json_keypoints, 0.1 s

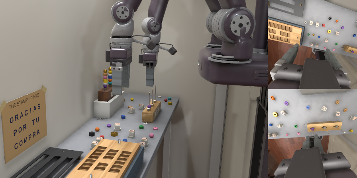R 335 -21 159, 0 0 -100, 4 -100 0, 17. L 386 283 206, 0 0 -100, 0 -100 0, 94. Base. Camera 183 1201 424, 17 -96 -23, -98 -18 2
{"right": {"points": [335.9, -21.4, 279.5, 334.6, -2.6, 159.6, 336.1, -39.3, 159.4]}, "left": {"points": [385.9, 282.8, 325.8, 385.6, 225.7, 205.8, 385.6, 339.7, 205.7]}, "base": [0.0, 0.0, 0.000]}

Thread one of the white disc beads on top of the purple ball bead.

{"right": {"points": [335.8, -21.6, 277.8, 334.7, -4.8, 157.8, 336.0, -37.5, 157.7]}, "left": {"points": [385.7, 282.8, 325.8, 385.5, 225.8, 205.8, 385.5, 339.8, 205.8]}, "base": [-0.1, 0.1, 0.000]}
